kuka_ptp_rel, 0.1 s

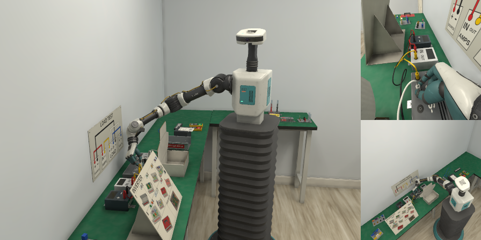R joints -6 64 62 115 -56 -24, 344 -555 91, -1 58 -81, 98 -14 -11, 0, tips 14 36 124, 16 58 126, 7 45 62, -10 43 56, -21 42 51. Torso joints 451. Base. Camera 1877 405 920, -87 -40 -30, -41 91 -1

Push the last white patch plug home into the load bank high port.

PTP_REL {A1 -0.10, A2 -0.08, A3 0.02, A4 0.10, A5 0.32, A6 -0.36}
GRIP(0.4)
SET_thumb({thumb_x 0.6, thumb_y 2.0, thumb_z -1.0})
SET_index({index_x 0.4, index_y -2.1, index_z -1.0})
